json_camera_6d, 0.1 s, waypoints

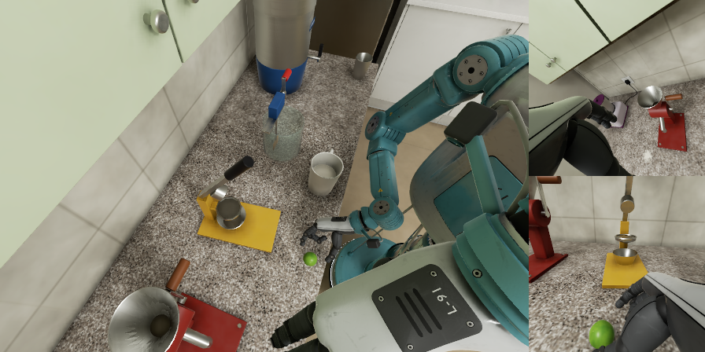R 149 215 752, -35 85 39, -82 -48 31, 45, tips 15 5 125, 15 87 126, 6 43 75. L 69 131 240, 1 53 85, 92 -35 20, 96, tips 15 12 123, 21 -106 124, 4 -106 125. Camera 796, -1 -53 -85
{"right": {"position": [0.149, 0.215, 0.752], "rotation": [-0.448, 0.219, -0.867, -0.824, -0.478, 0.305], "gripper": 0.045, "thumb": [0.015, 0.005, 0.125], "index": [0.015, 0.087, 0.126], "middle": [0.006, 0.043, 0.075]}, "left": {"position": [0.069, 0.131, 0.240], "rotation": [-0.398, -0.778, 0.487, 0.917, -0.346, 0.198], "gripper": 0.096, "thumb": [0.015, 0.012, 0.123], "index": [0.021, -0.106, 0.124], "middle": [0.004, -0.106, 0.125]}}

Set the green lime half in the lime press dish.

{"right": {"position": [0.143, 0.231, 0.760], "rotation": [-0.454, 0.214, -0.865, -0.819, -0.483, 0.310], "gripper": 0.042, "thumb": [0.015, 0.008, 0.125], "index": [0.015, 0.084, 0.126], "middle": [0.007, 0.043, 0.075]}, "left": {"position": [0.069, 0.131, 0.240], "rotation": [-0.398, -0.778, 0.486, 0.917, -0.346, 0.198], "gripper": 0.096, "thumb": [0.015, 0.012, 0.123], "index": [0.021, -0.106, 0.124], "middle": [0.004, -0.106, 0.125]}}
